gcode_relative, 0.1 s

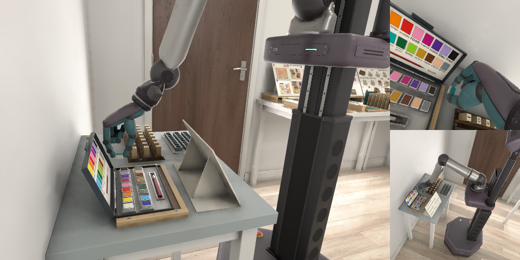R 613 -108 52, 3 2 -100, 93 -36 2, 7, tips 15 31 125, 16 62 126, 6 44 72, -10 40 64, -22 39 58. Base. Camera 774 505 300, -52 -81 -28, -85 53 5

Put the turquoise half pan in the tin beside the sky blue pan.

G91 G1 X-1.2 Y20.4 Z3.1 A0.4 B-0.6 C0.6 S3.4
